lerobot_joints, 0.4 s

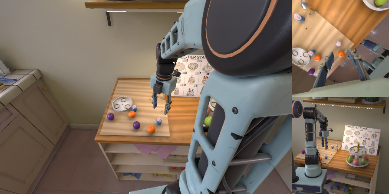R joints -13 5 -16 118 1 57 43, 407 -16 168, 0 -1 -100, -73 -69 0, 55. Torso joints 327. Base. Camera 2 122 620, 73 -11 -67, -15 -99 0
{"j1.pos": -13.0, "j2.pos": 4.7, "j3.pos": -15.9, "j4.pos": 118.1, "j5.pos": 1.0, "j6.pos": 57.2, "j7.pos": 43.4, "grip.pos": 40, "t1.pos": 327.0, "forward.pos": 0.0, "left.pos": 0.0, "turn_left.pos": 0.0}

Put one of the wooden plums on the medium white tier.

{"j1.pos": -19.5, "j2.pos": 10.1, "j3.pos": -9.3, "j4.pos": 118.7, "j5.pos": 2.1, "j6.pos": 51.0, "j7.pos": 44.4, "grip.pos": 40, "t1.pos": 327.0, "forward.pos": 0.0, "left.pos": 0.0, "turn_left.pos": 0.0}
